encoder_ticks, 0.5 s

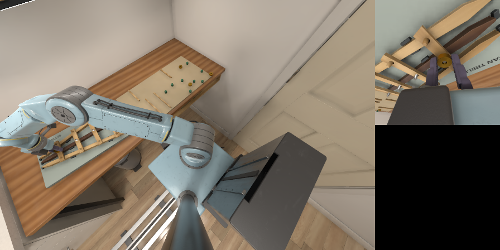R joints -32 65 28 55 -50 77 -108, 558 466 933, 0 0 -100, 60 80 0, 25. Torso joints 580. Base. Camera -17 140 1546, 30 -32 -90, -72 -69 0
1687,2791,2370,2676,1482,2925,819,25,580,0,0,2048

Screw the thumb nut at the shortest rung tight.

1629,2781,2254,2659,1603,2907,1461,0,580,0,0,2048
